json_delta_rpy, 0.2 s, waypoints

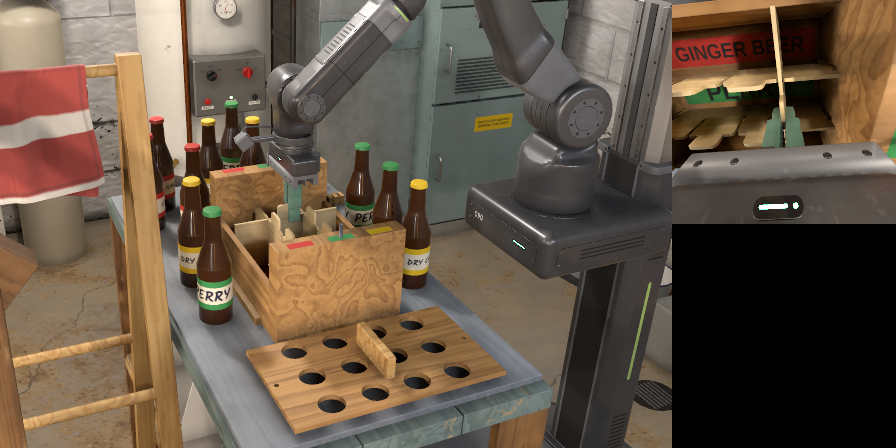R 543 -111 115, 0 0 -100, 0 -100 0, 3. Base. Camera 1050 1099 741, -39 -81 -44, -90 43 3

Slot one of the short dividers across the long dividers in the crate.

{"arm": {"position": {"x": -0.1, "y": 0.1, "z": -0.7}, "rotation": {"roll": 0.0, "pitch": -0.1, "yaw": 0.0}, "grip": 0.15}}
